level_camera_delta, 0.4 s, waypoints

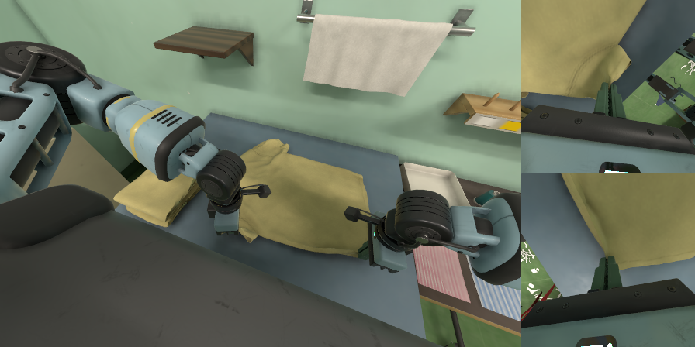R 268 484 117, -1 100 -4, 33 4 94, 3. L -76 460 178, -3 100 -9, 5 -9 -99, 3. Base. Head 20 52. Camera 523, 0 78 62, 100 0 0

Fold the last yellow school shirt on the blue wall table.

R504487511493500502499 L509471525493510500497 B500500500 E500499
